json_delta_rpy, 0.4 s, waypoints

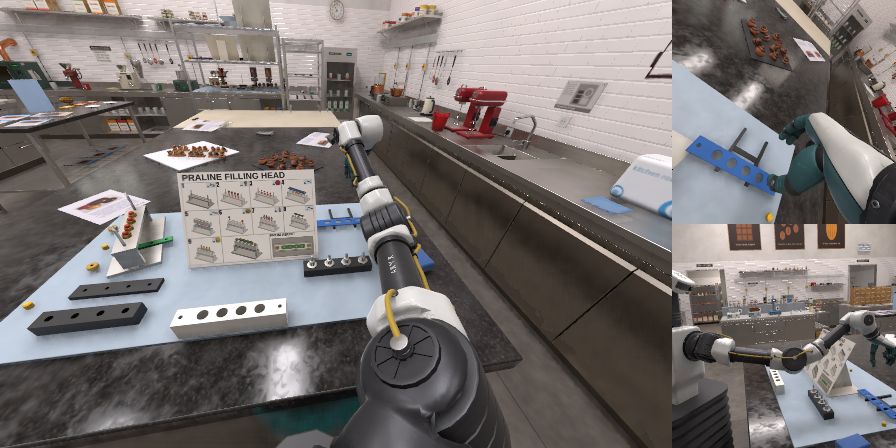R 409 -774 216, 0 0 -100, 66 -75 0, 56, tips 15 11 125, 24 82 126, 7 82 126, -10 40 66, -22 39 60. Base. Head -58 34. Camera 56 -82 564, 41 -70 -58, -85 -53 3

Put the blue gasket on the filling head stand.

{"arm": {"position": {"x": 6.2, "y": 8.0, "z": -92.3}, "rotation": {"roll": 0.0, "pitch": 0.1, "yaw": 0.5}, "thumb": {"thumb_x": -0.4, "thumb_y": 0.2, "thumb_z": -0.1}, "index": {"index_x": 0.1, "index_y": 0.3, "index_z": -0.1}, "ring": {"ring_x": -0.1, "ring_y": 0.7, "ring_z": -0.9}, "little": {"little_x": 0.4, "little_y": 0.5, "little_z": -0.3}}}
